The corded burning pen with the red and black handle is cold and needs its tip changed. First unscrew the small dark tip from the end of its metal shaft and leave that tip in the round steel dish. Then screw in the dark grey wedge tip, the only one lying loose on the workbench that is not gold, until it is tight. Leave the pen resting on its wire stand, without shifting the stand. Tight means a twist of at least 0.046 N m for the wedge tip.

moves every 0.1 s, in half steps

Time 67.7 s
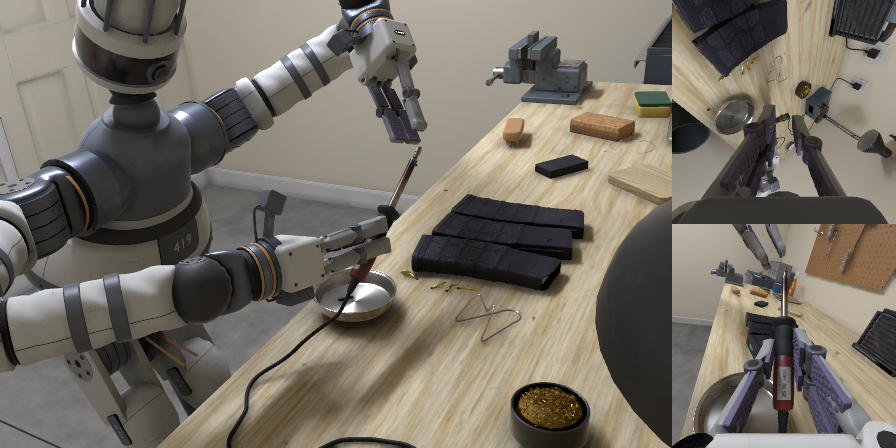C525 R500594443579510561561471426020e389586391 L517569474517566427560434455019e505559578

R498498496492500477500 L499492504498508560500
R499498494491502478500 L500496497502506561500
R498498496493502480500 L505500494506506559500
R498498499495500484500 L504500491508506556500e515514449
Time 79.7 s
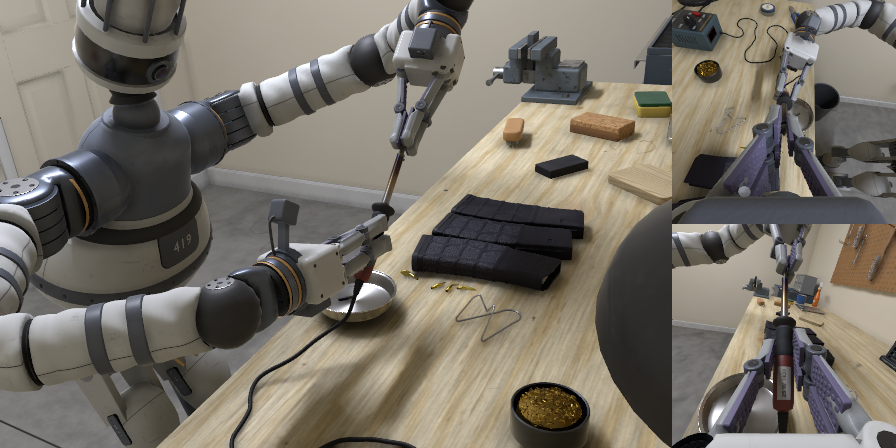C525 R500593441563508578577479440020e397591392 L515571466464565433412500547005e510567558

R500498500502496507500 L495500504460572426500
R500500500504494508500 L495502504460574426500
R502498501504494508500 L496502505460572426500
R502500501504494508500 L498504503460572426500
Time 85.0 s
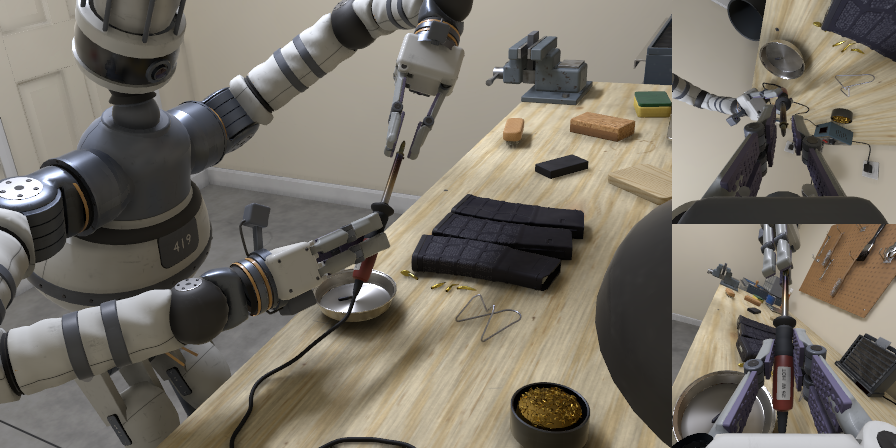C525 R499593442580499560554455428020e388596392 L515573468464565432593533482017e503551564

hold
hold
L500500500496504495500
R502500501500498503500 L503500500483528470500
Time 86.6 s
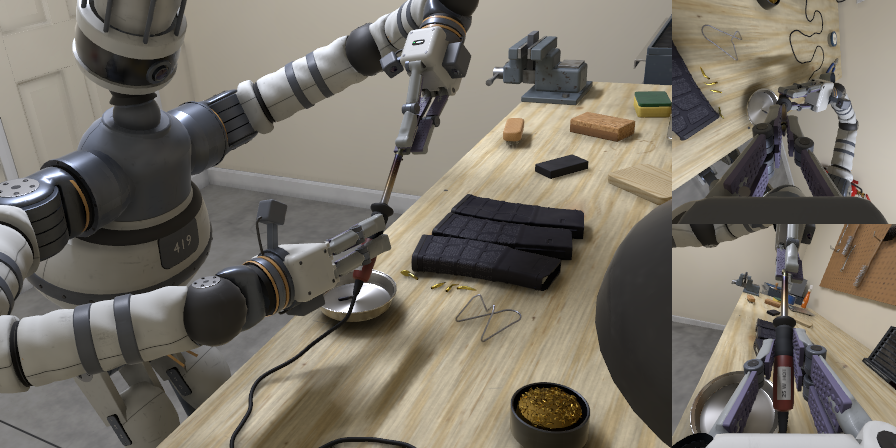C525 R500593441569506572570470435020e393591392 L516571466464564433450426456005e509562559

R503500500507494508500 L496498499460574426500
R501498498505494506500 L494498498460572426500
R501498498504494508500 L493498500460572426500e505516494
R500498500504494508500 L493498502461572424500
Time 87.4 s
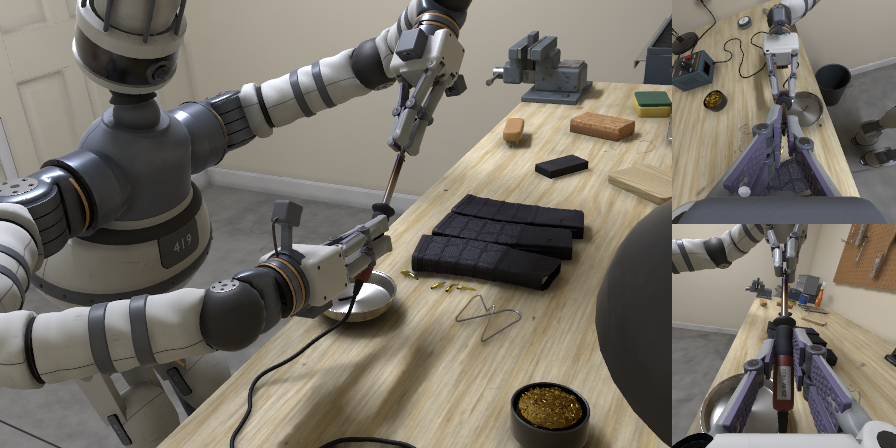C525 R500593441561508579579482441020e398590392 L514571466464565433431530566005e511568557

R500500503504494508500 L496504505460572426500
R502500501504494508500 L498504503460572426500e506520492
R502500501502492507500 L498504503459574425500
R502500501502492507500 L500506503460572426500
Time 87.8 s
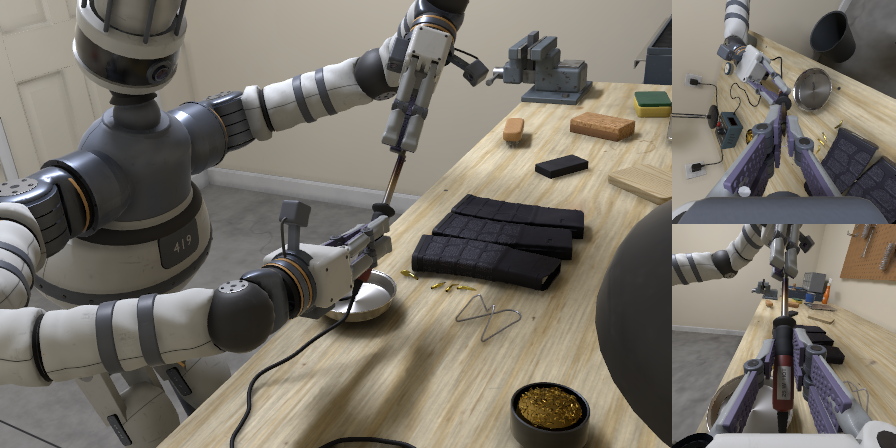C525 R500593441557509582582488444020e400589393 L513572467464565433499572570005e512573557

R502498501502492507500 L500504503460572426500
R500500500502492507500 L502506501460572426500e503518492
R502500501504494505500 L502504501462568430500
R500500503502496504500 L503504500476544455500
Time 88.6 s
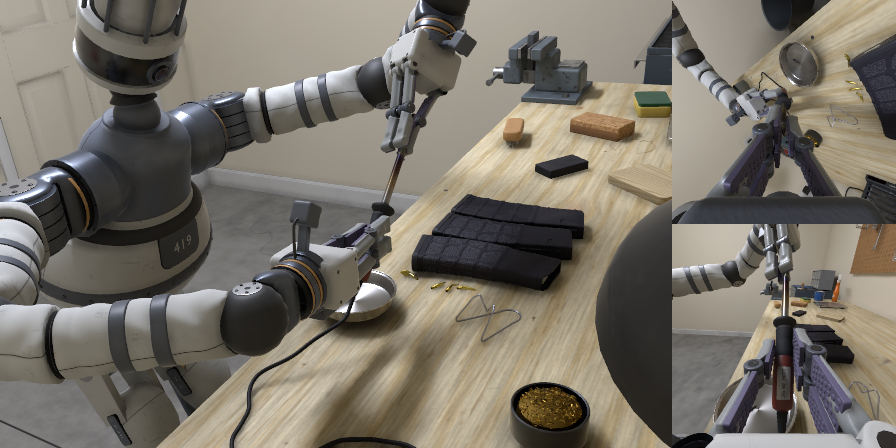C525 R501593440551509585586495449020e404589394 L514572468465565433573564524005e513576556

hold
hold
hold
hold
hold
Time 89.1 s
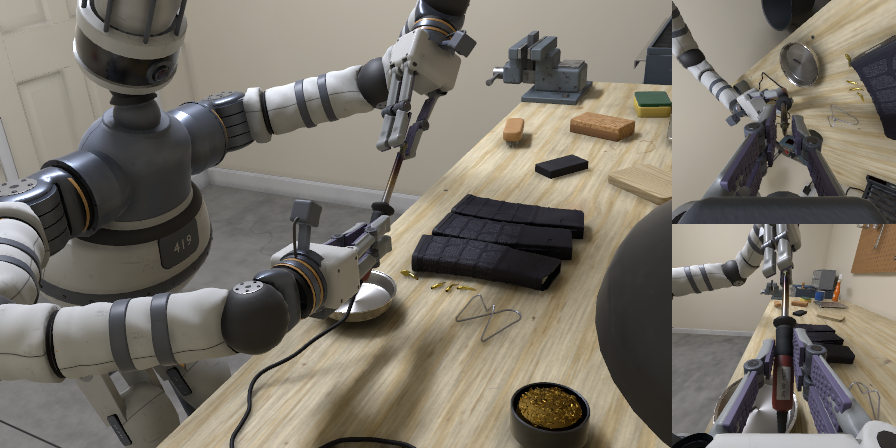C525 R501593441551509586586495449020e404589394 L514572468465565433573564523018e513576556

L500500500504496505500
R500500500498506493500 L500500500514474528500
R500500500494512488500 L498498499528450553500e499494502
R497500500493514485500 L497494498534436565500
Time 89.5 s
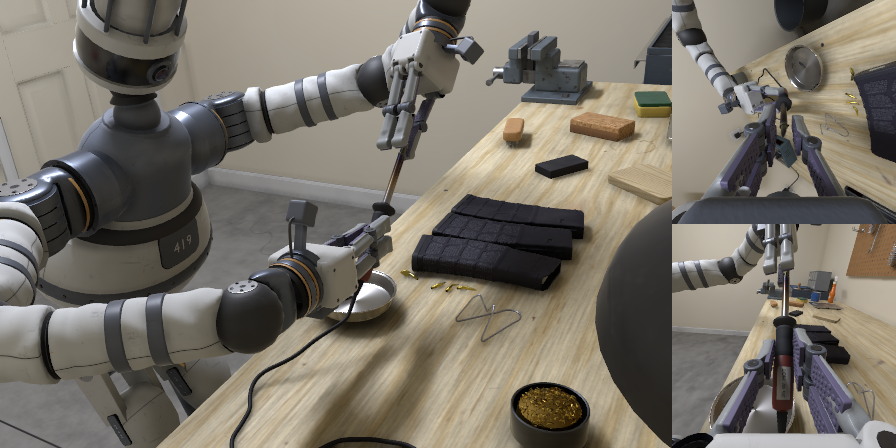C525 R501593441555509583583490446020e401589393 L514573467464565433554573542018e513575556

R497500500493514485500 L497494498537434567500
R497500500493514485500 L500496497537436567500
R497500500492514487500 L501496496535436568500e498488499
R499500502492514487500 L501496496536434569500
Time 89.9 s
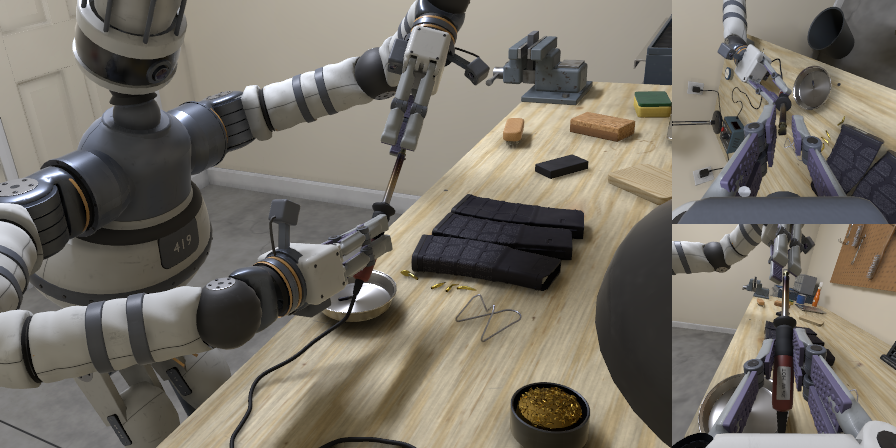C525 R500593441564507576576478438020e396590392 L513571467464565433488568573018e512572556

R499500502492514484500 L502496497536434566500
R497500500492514484500 L502496497536434566500
R497500500493514485500 L502498497536434569500e497488500
R498500503493512485500 L505498496536436569500
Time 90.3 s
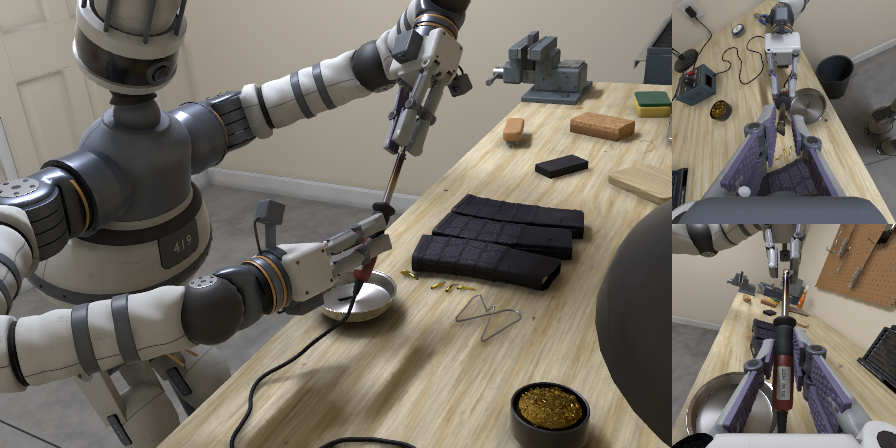C525 R500593441573504569566467432020e391592392 L514571466464565433429527565018e511569557

R499502502491514486500 L505500496537436567500
R499500502491514486500 L504500498536436566500
R498500503493512485500 L504500498534440562482e497492500
R499500502497508490500 L504500501520460540500
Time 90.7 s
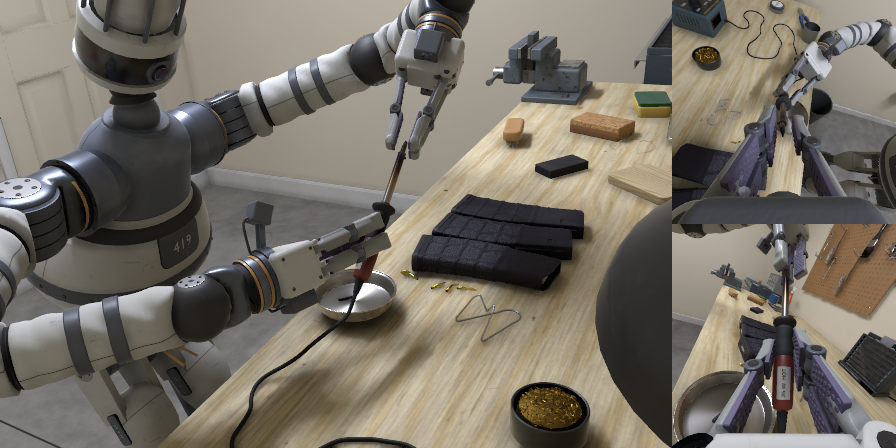C525 R500593442579500561555456429020e388595392 L515571465463565433407473525018e510566557

L503502500508484516500
L500500500
hold
hold
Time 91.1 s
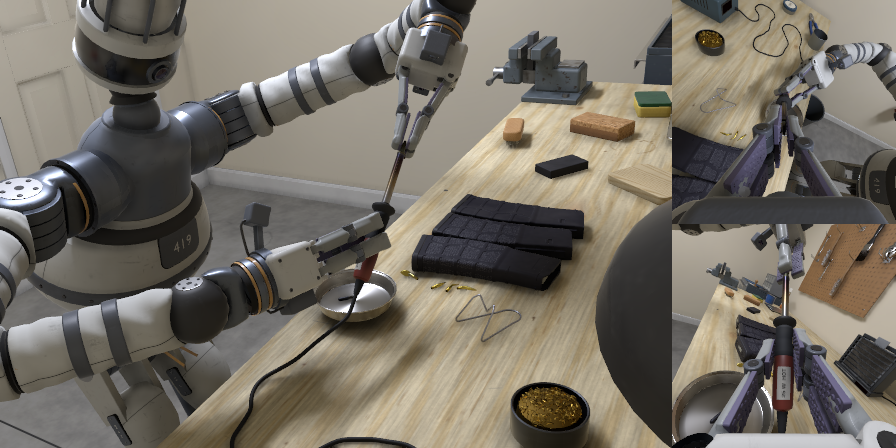C525 R500593442580499560553455428020e388595392 L515571465464565433408466518005e510566557

L500500500498504496500
L497500500490520480500
L497500500482534464500
L497500500486526472500
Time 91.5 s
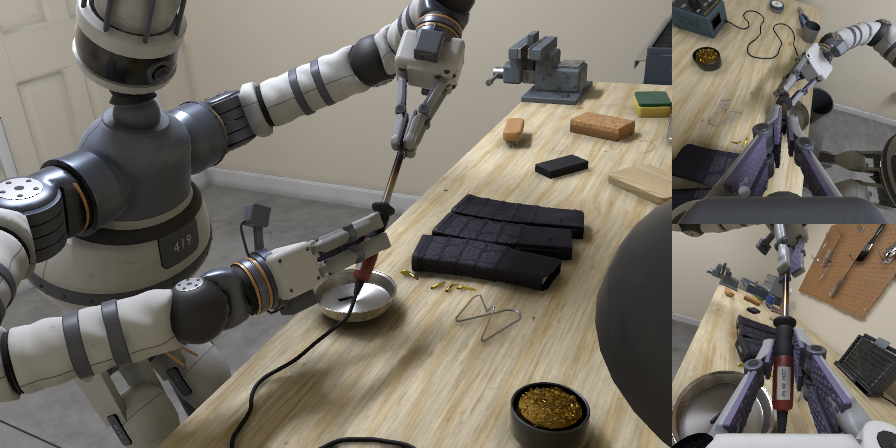C525 R499593442580499560553455428020e388595392 L515571465464565433407484534005e510566557

hold
L500500500498502499500
hold
hold
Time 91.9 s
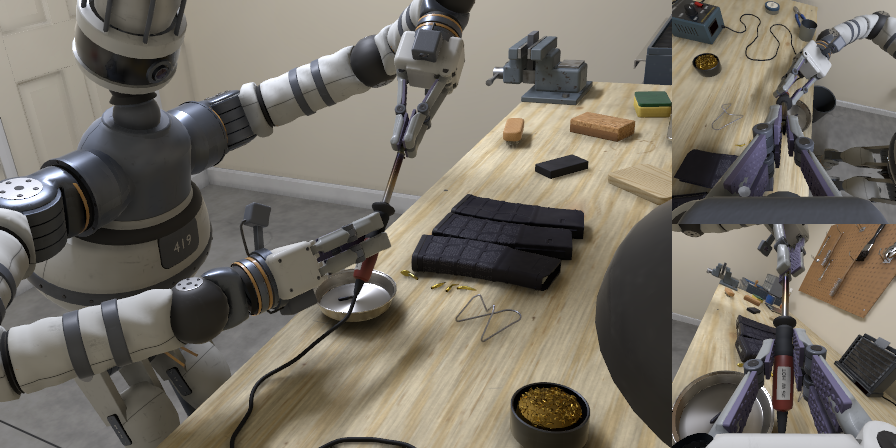C525 R499593442580499560553455428020e388595392 L515571465464565433408486536005e510566557

L498500499496506495500
L497500500494512488500
L497500500493514485500
L499500502492514487500
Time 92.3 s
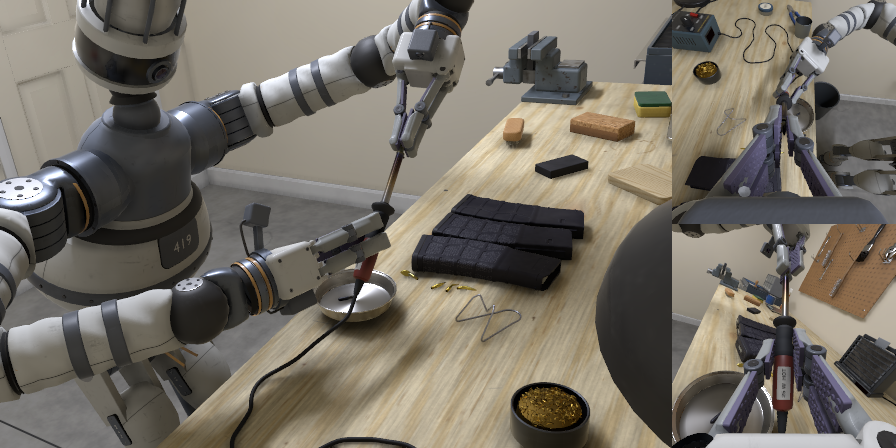C525 R499593442580499560553455428020e388596392 L515571465464565433410495544005e510567557

L500500500492514487500
L500500500492514487500
L497500500493514485500
L497500500492514484500
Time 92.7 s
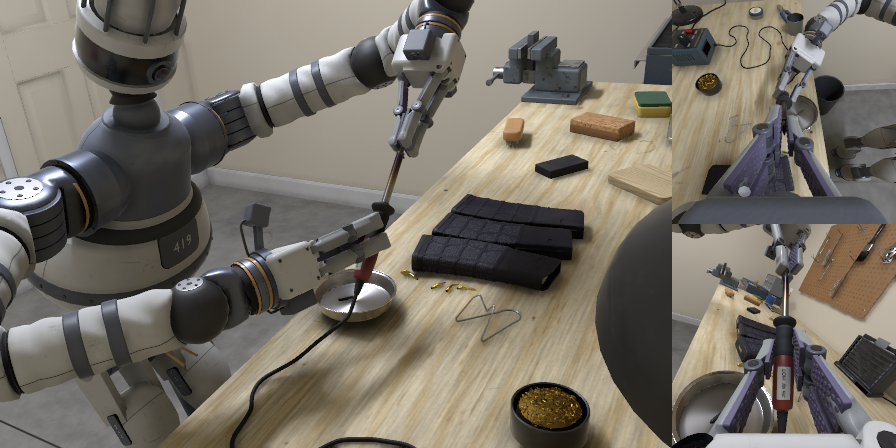C525 R499593442580499560553455428020e388595392 L514571466464565434415506553005e511567557

L497500500491514486500
L499500502492514487500
L499500502492514487500
L498500499492514487500
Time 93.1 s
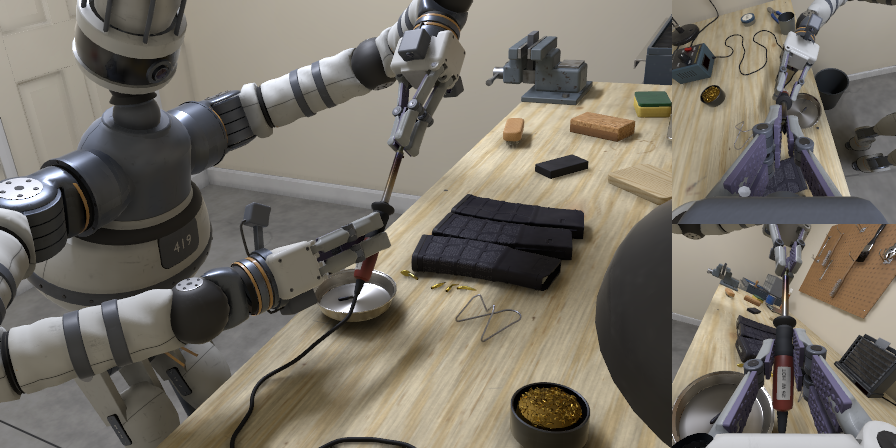C525 R499593442580499560553455428020e388596392 L514571466464565433421517559005e511568557

L498500499492514487500e501510498
L497500500493514485500
L499500502493514485500
L499498502491514486500
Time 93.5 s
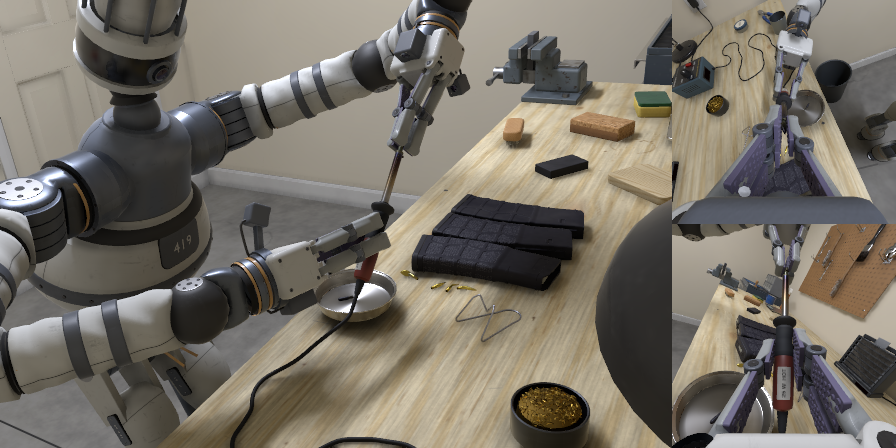C525 R499593442580499560553455428020e388596392 L514571466464565433431529566005e511569557

L499500502491514486500
L499500502492512487500
R500500500499500502500 L500500500496508492500
hold
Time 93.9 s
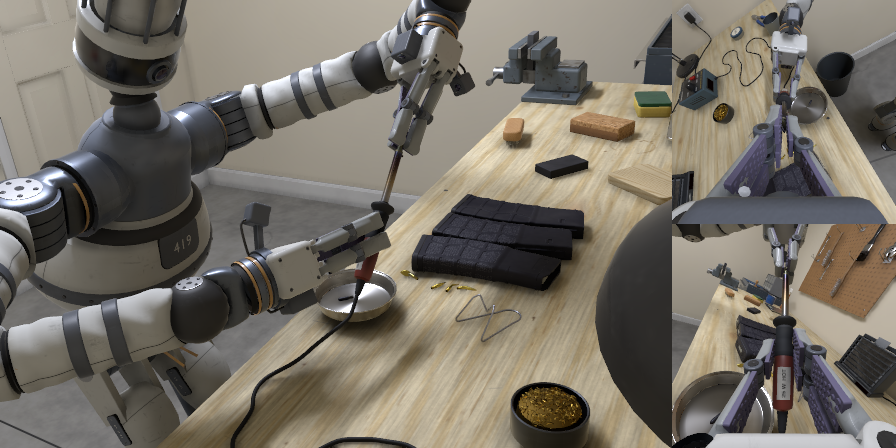C525 R499593442580499560553455428020e388595392 L514571466464565433438537569004e511569557

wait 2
L498500499500500500514
hold
L500500500
hold
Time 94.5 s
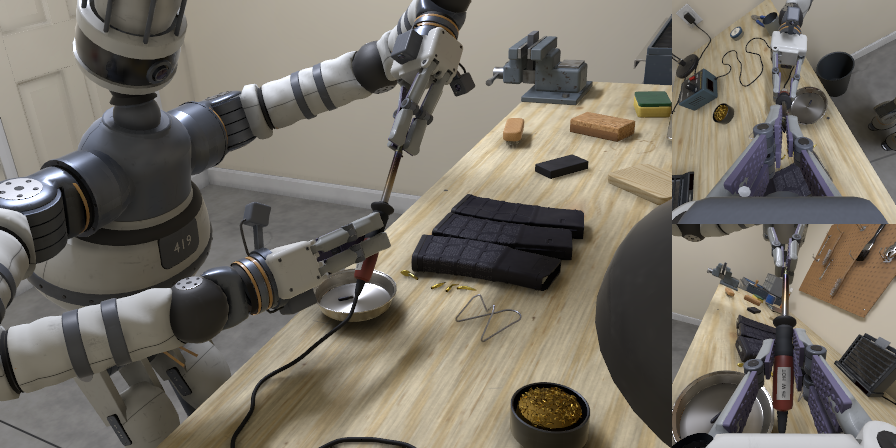C525 R499593442580499560553455428020e388595392 L514571466464565433438537569006e511569557

hold
hold
R500500500
hold
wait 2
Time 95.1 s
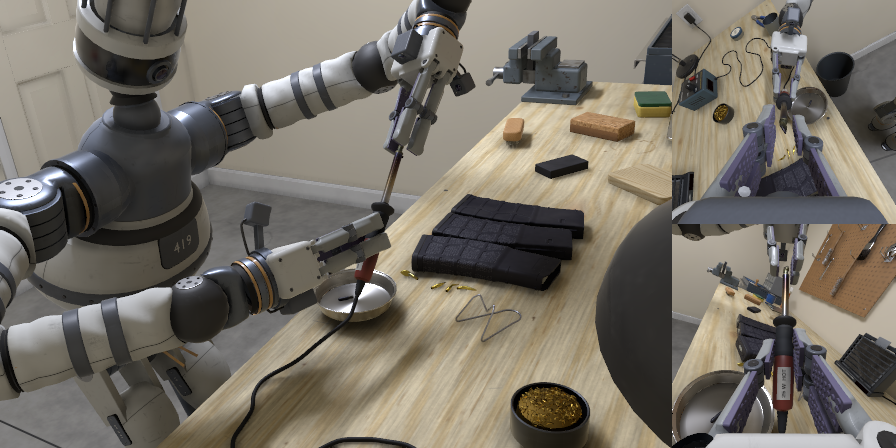C525 R500593442580500560554455428020e388595392 L514571466464565433438537569020e511569557

L500500503507488510500
L502502504513476522500
L502502504519468531500
L503502502521464535500e498496503
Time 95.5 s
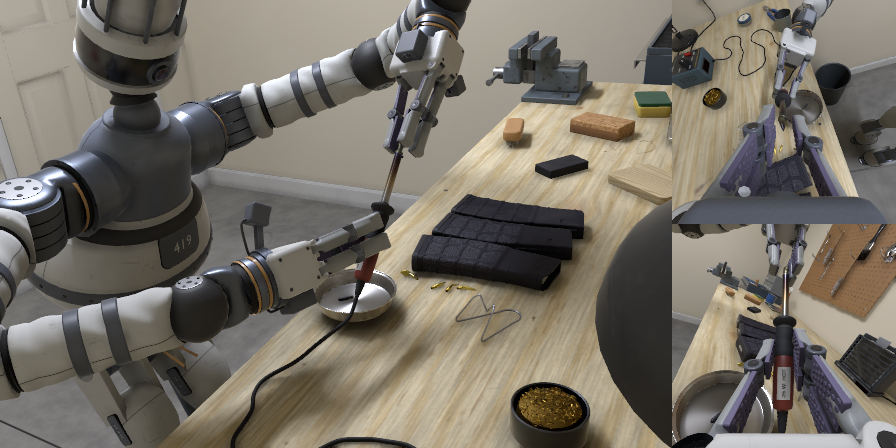C525 R500593442580500560554455429020e388595392 L514571466465566433425522562020e511568558

L503502502521466533500
L503502502517470527500
L500502503511482516500
L500500503504494505500
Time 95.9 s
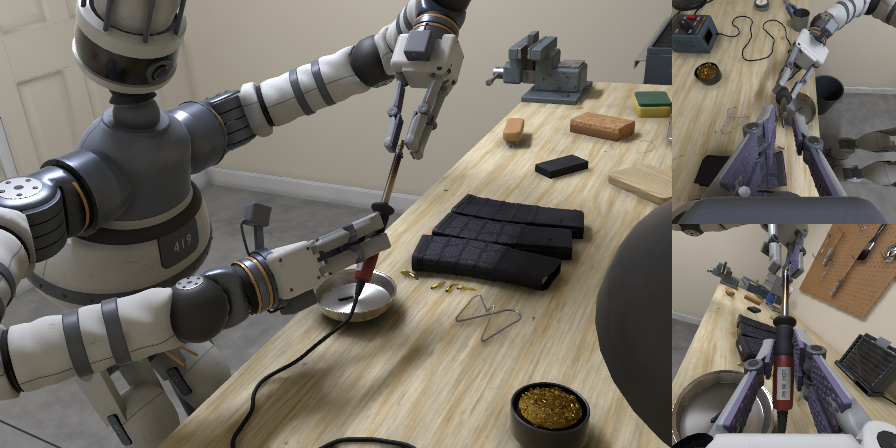C525 R500593442580500560554455428020e388595392 L515572467465567434411499546020e511567558

hold
hold
L501500498
L501500498500500500480
hold
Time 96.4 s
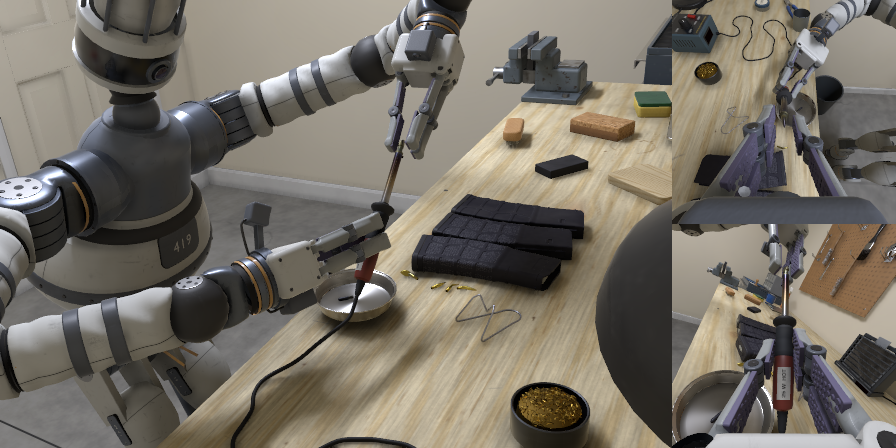C525 R500593442580500560554455428020e388595392 L515572467465567434411499546020e510567558

hold
hold
hold
hold
hold
